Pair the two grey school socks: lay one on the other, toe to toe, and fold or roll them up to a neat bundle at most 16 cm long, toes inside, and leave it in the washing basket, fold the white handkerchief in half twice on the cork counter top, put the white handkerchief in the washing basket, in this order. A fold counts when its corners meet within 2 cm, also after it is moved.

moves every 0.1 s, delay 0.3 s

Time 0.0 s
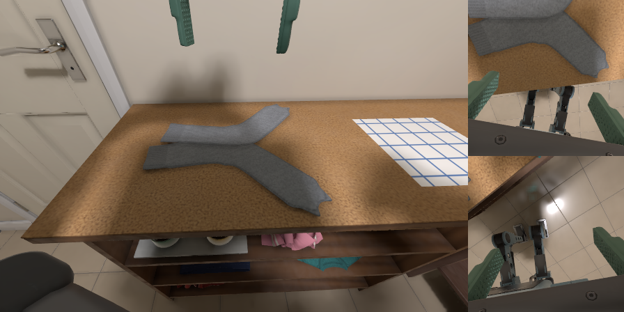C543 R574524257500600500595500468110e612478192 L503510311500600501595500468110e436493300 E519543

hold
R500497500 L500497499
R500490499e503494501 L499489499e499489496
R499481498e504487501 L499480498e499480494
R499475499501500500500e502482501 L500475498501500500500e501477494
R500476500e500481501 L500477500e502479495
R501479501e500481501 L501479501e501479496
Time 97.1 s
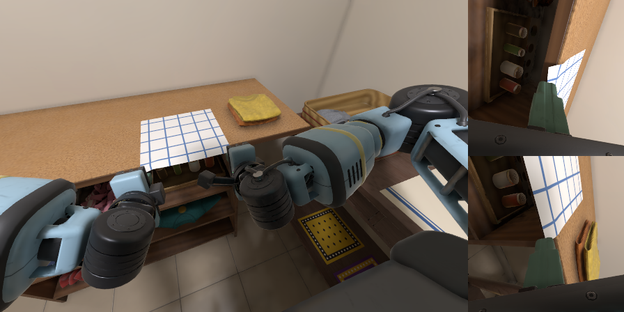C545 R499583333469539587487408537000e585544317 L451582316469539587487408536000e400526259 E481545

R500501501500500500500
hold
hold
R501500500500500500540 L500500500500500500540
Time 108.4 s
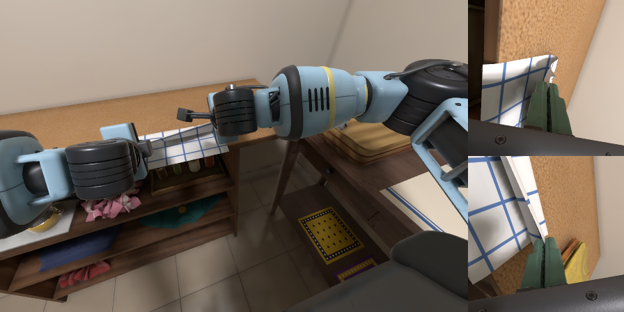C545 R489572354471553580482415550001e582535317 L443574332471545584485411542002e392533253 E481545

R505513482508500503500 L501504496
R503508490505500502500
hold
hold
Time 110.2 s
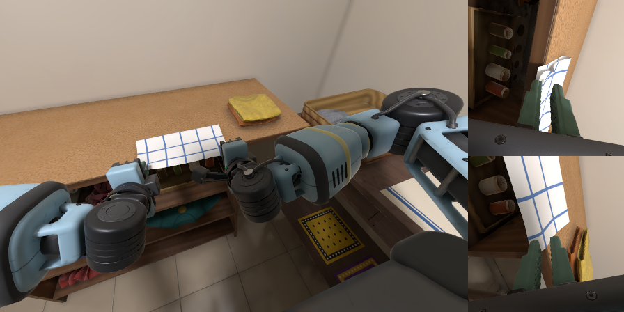C545 R496582336468536588488407533012e583545317 L448581320469536588488407534013e394536256 E481545

R501500497511500504500 L473481478492500497500e470479466
L466479479491500497500
L463481480490500496500
R500499501501500500500 L461483482490499496500
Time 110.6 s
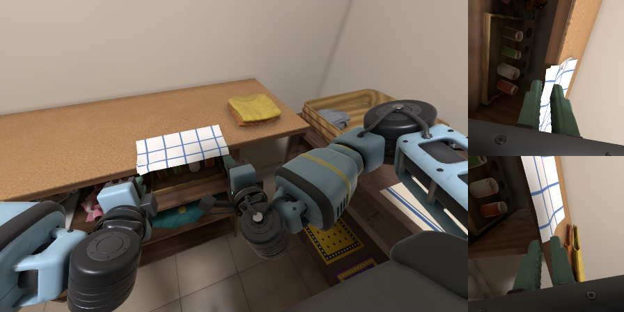C545 R498584330466515593495401514012e579551317 L445579310470541586486409539013e388530249 E481545

L459486483490500496500
L459486484490500496500e477494438
L463487485491500497500
L471489488493500498500
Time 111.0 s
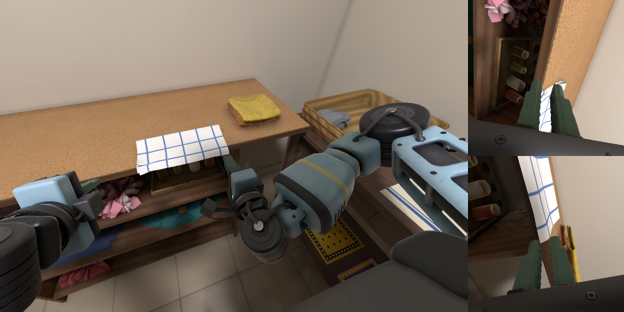C545 R498583330466512593496401511012e579551317 L429571301472555579481416551013e373525223 E481545

L481493493495500498500
L492497497
hold
hold
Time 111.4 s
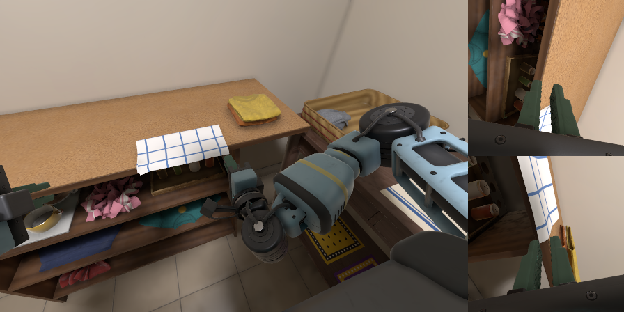C545 R498583330466512593496401511012e579551317 L414566295475565572478424561013e368526205 E481545

R499500500500500500540
R499500499500500500540
R500500500500500500540
R500500500500500500536
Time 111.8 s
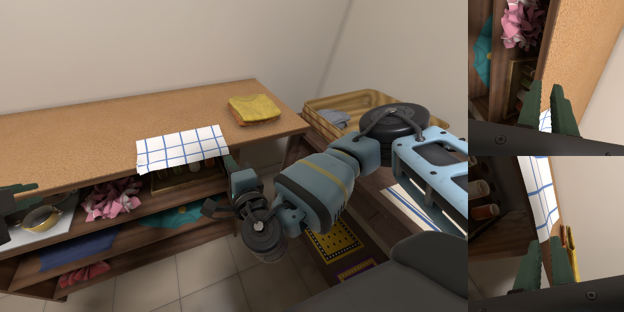C545 R498583330466512593496401511012e579551317 L413565295475566571478425562013e368526205 E481545

hold
hold
L499500500
R499501506 L492500498
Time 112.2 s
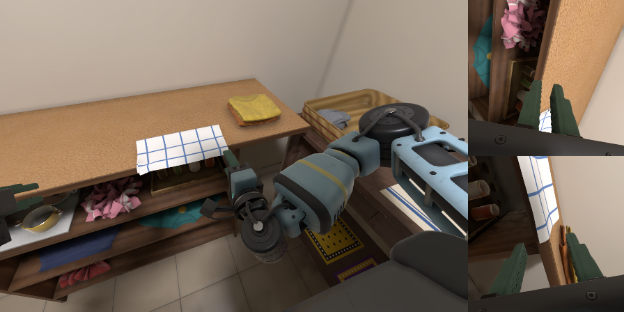C545 R498583330466512593496401511055e579551317 L413565295475566571478425562013e368526205 E481545

R497502513 L484500495
R495501519 L475500491
R492500523 L470500489
R492499523e500492501 L472500490
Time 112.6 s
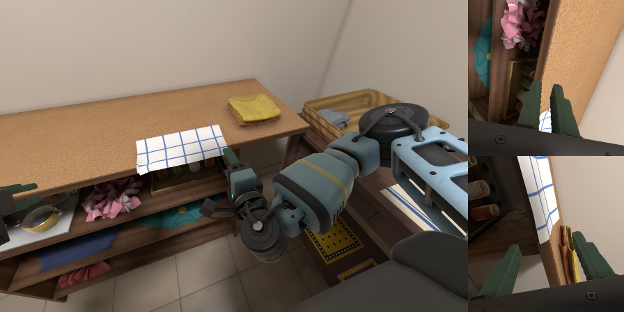C545 R497583332466512593496401511062e580551317 L410565294475566571478425562013e368527200 E481545

R494499519 L479500492
R496500511 L488500496
R499500504 L496500499
hold
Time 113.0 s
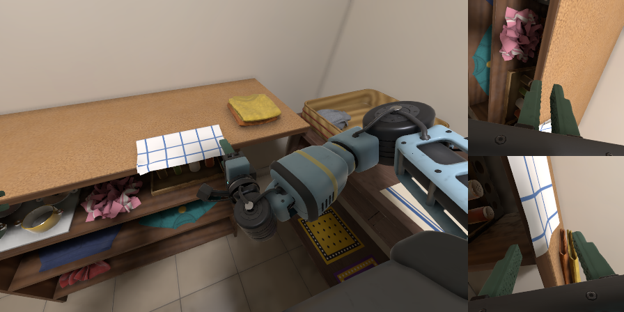C545 R494583342466511593496401511062e580549317 L399565290475566571478425562013e367534187 E481545

hold
hold
hold
hold
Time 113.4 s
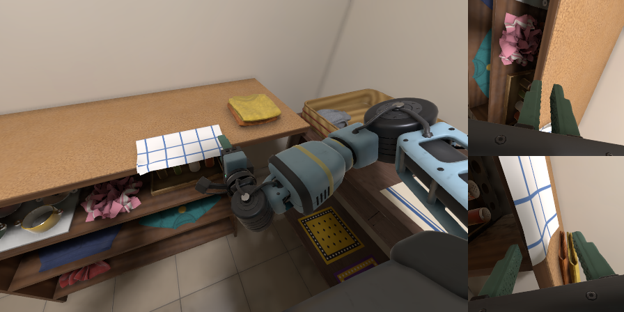C545 R494583343466512593496401511062e580549317 L397566289475566571478425562013e367534186 E481545

R500500499
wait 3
R500500500500500500460
R500500500500500500460
R500500500500500500460
R500500500500500500460
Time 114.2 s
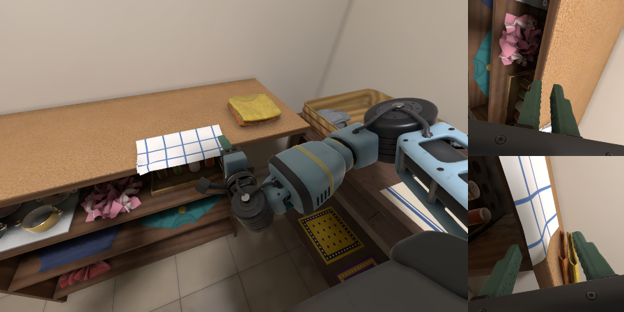C545 R494583343466512593496401511062e580549317 L397566289475566571478425562013e367534186 E481545

R500500500500500500470
hold
hold
hold
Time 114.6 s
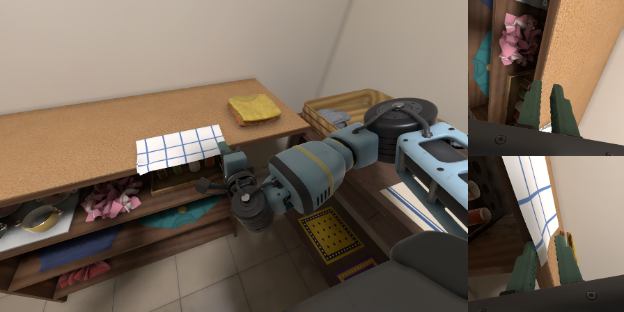C545 R493583343466512593496401511008e580549317 L397566289475566571478425562013e367534186 E481545

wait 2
Re502505499
Re506516497 Le500504500
Re510525495
R500501500500500500500e510528493
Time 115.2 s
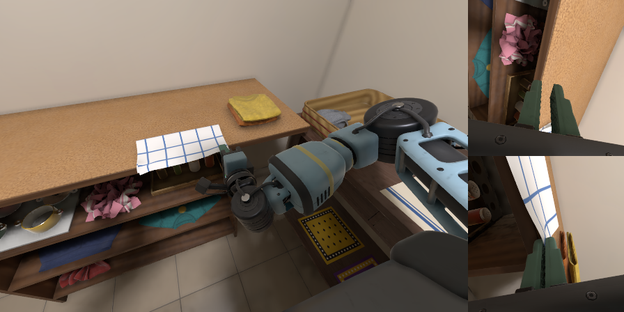C545 R493583343466512593496401511002e580550317 L397566289475566571478425562013e367534186 E481545

Re509527492
Re508526492
R500500500500500500500e507526491
Re506527490
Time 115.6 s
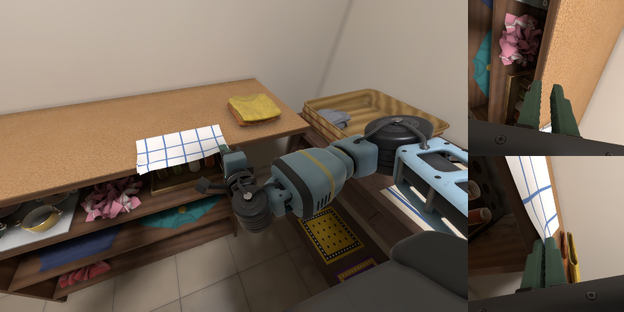C545 R493584343466512593496401511002e585561315 L397566289475566571478425562013e367535186 E481545

R500499500501500499500e505524490
R500495500503499493500e502509496
R499489500504498487500e499493503
R497483499506497481500e495481508
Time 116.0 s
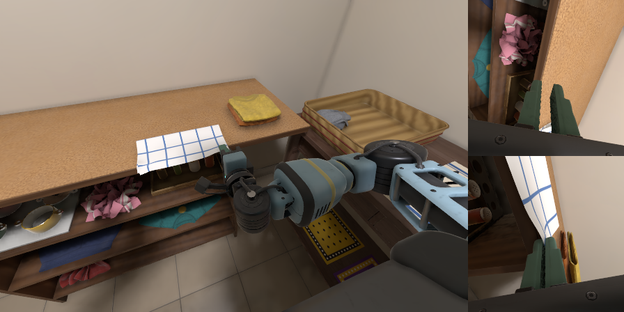C545 R493583343466512593496401511002e587572311 L397566289475566571478425562013e367535186 E481545

R495480498508497476500e490476510
R492479497509497474500e486475510
R490480496509497474500e485474510
R487480496509497474500e483474509
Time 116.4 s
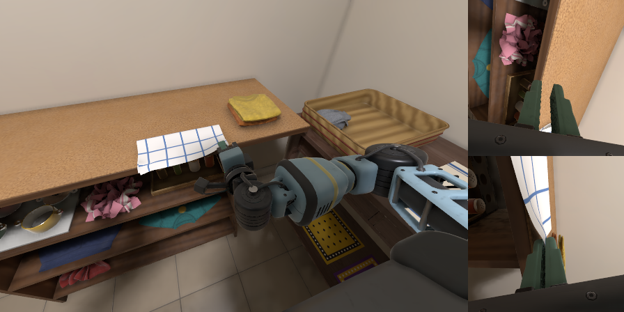C545 R493578343466512593473404503002e585566313 L397566289475566571478425562013e367535186 E481545

R486482495508497474500e482474508
R483483494508496475500e479474506
R482485494509496474500e478474505
R480487494509497474500e475474504
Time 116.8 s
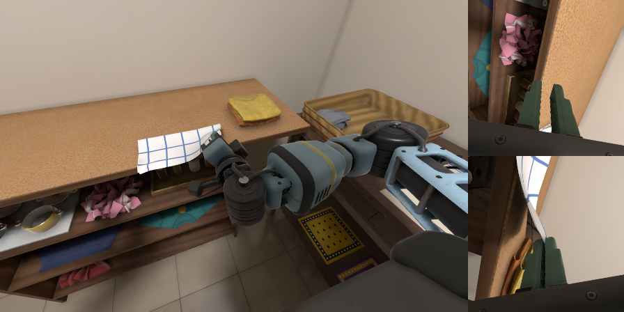C545 R488569341467512593438422488002e578555317 L397566289475566571478425562013e367535186 E481545

R479489493509497474500
R477490492508496474500
R477492492508496475500
R476494491509497475500
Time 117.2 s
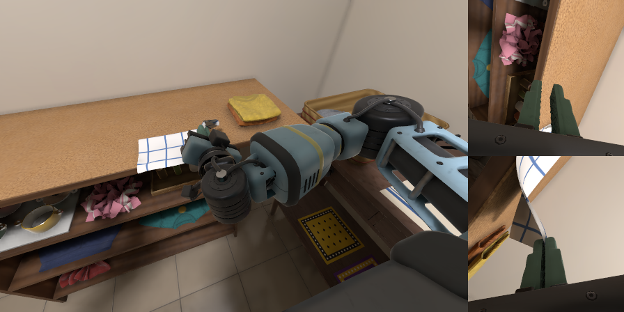C545 R480562338467512593415454475002e567543318 L397565289475566571478425562013e367535186 E481545

R476496491509497474500
R475499492509496474500e470476492
R476501492509496475500e470476490
R476502491508497475500e470478488
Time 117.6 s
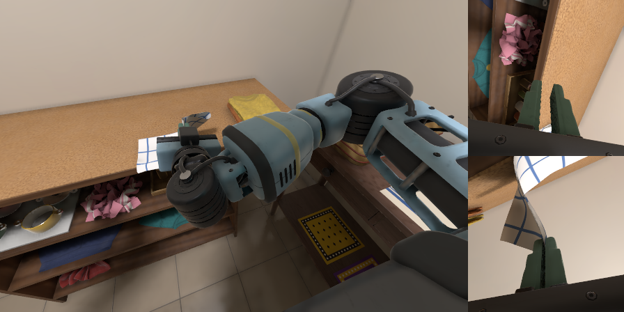C545 R469559334467512594406494467002e554534317 L397565289475566571478425562013e367535186 E481545

R477504492508497474500e471481487
R478507492509496474500e472484486
R479510493509496474500
R481511493508497474500
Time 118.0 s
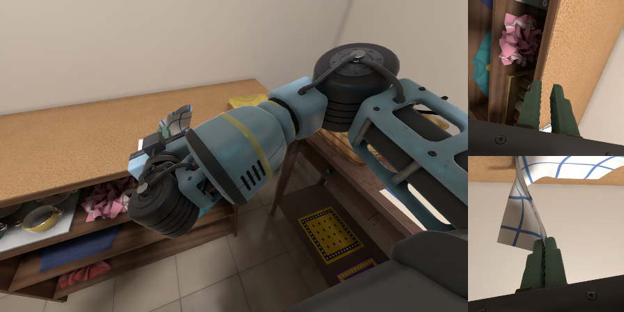C545 R459561331467512593413535465002e540525312 L397566289475566571478425562013e367535187 E481545

R482512494508497475500
R484514494508496475500e480501489
R486515495509496474500e482504490
R489517496509497474500e487512495
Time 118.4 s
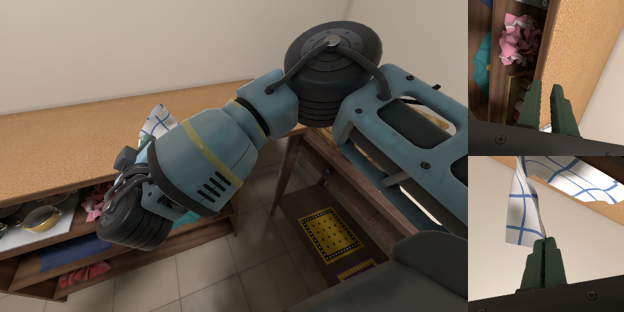C545 R450565328467512594437570468002e528521305 L397566289475566571478425562013e367535187 E481545

R491517497508497475500e493521501
R493517498508497476500e497524503
R496516499507497479500e495517500
R497512499506497483500e496510499
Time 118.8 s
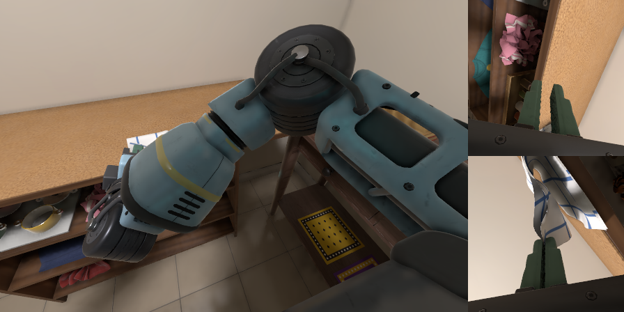C545 R444572326467512593470593477002e523526303 L397566289475566571478425562013e367535187 E481545

R499510499505498486500e499511501
R500506500503499492500
hold
hold
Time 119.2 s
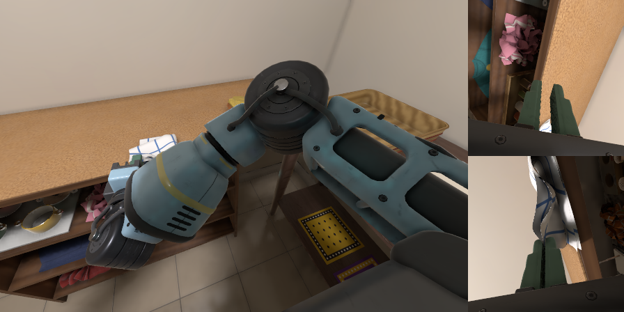C545 R442578325466512593500599487002e521532303 L397566289475566571478425562013e367535187 E481545

hold
hold
L502501506499504496515
L505501512498509491500
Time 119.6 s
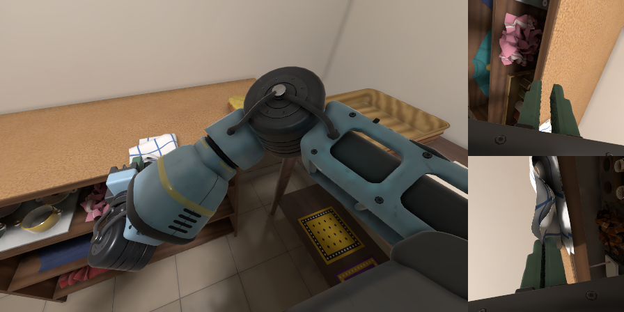C545 R442578325466512593504599489002e521532303 L397565289475566571478425562013e367535186 E481545

L508500517498514486500
L510500521498517483500
L510499522497517482500
L510498521497517483500
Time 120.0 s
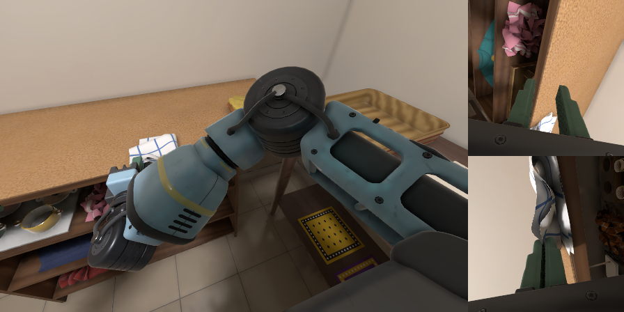C545 R442578325466512593504599489002e521532303 L399565293492570571477430567028e367535186 E481545

L510498521497518483500
L509498521498518482500
L509498520498517482500
L510498519497517482500
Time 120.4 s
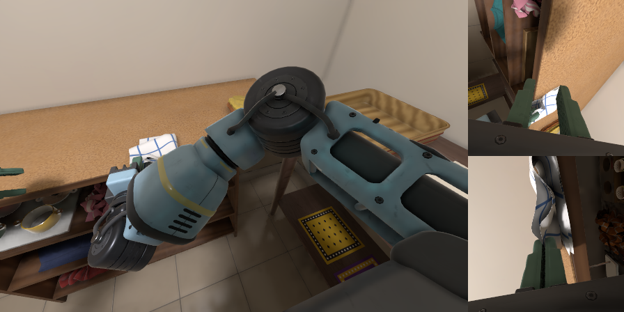C545 R442578325466512593504599489002e521532303 L403565303530571564479439576028e366534193 E481545

L511497517497518482500e504503536
L512498516497518483500
L515499517498515485500
L521501519499512487500
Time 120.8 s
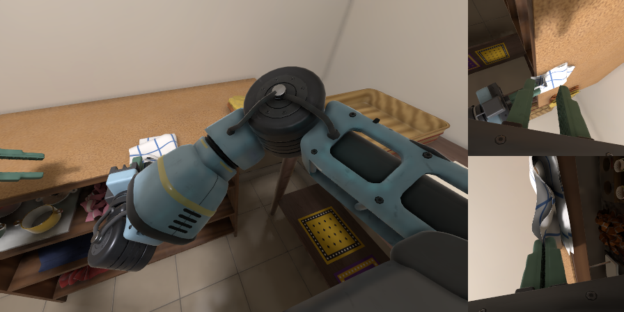C545 R442578325466512593504599489002e521532303 L407564311563560549485448584028e367535207 E481545

L531507522499507492500
L539512522
L536511518e509500521
L526508511e506499514
